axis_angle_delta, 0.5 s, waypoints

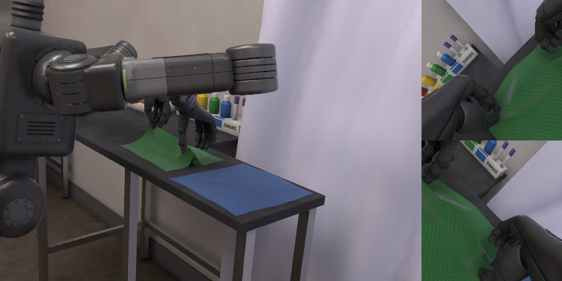R 451 -91 50, 0 0 -100, 98 21 0, 46, tips 15 17 125, 21 77 125, 4 77 125, -13 77 122, -28 80 110. L 457 87 66, 0 0 -100, -98 21 0, 3, tips 15 -42 124, 22 -55 126, 4 -65 124, -13 -55 121, -28 -56 110. Base. Camera -374 -1076 445, 64 71 -28, 75 -65 7

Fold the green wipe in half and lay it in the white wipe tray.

right position: 0.1 0.3 -1.8; rotation: -0.05 -0.99 0.09 0.6; gripper: 4.6; thumb: 0.0 0.0 0.0; index: 0.0 0.0 0.0; middle: 0.0 -0.1 0.0; ring: 0.0 0.0 0.0; little: 0.0 -0.1 0.0
left position: 0.0 0.0 0.0; rotation: -0.44 -0.90 -0.04 0.4; gripper: 0.1; thumb: 0.1 -1.4 -0.5; index: -0.1 1.1 -0.4; middle: 0.0 -0.1 0.0; ring: 0.0 -0.1 0.0; little: 0.0 0.0 0.0
base: 0.0 0.0 0.0
